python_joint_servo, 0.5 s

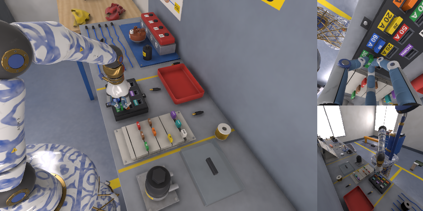R joints -41 21 13 110 -7 49 42, 327 328 59, 2 0 -100, 97 26 2, 2, tips 0 -11 144, 4 7 142, -5 7 144. Torso joints 477. Camera 384 -188 677, 13 62 -77, 99 -14 5
arm.servo_j([-0.712, 0.358, 0.222, 1.925, -0.125, 0.856, 0.737])
arm.gripper.move(0.002)
arm.move_thumb(0.000, -0.011, 0.144)
arm.move_index(0.004, 0.007, 0.142)
arm.move_middle(-0.005, 0.007, 0.144)
torso.move(0.477)

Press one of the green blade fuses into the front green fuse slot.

arm.servo_j([-0.717, 0.382, 0.218, 1.933, -0.134, 0.826, 0.746])
arm.gripper.move(0.055)
arm.move_thumb(0.000, 0.028, 0.109)
arm.move_index(-0.034, -0.019, 0.091)
arm.move_middle(0.034, -0.020, 0.089)
torso.move(0.476)
